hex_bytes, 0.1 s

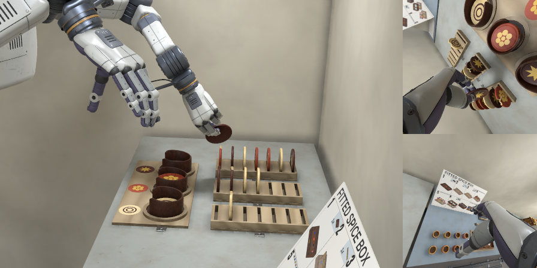R -123 295 937, 0 100 0, 90 0 -44, 96, tips 15 -12 123, 21 106 124, 4 106 125, -13 107 122, -28 104 102. L 45 543 1577, 52 68 52, -24 -47 85, 2, tips 15 -37 124, 23 -54 126, 6 -55 125, -10 -43 56, -22 -42 51. Base. Camera 1511, 1 33 94, 100 -2 0

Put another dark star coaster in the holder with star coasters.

8008008008008008000008008008008008008008008008008008008008008008008E18547C07EE6C59DCFFF800800800800800800800800800800800800800800800800800800
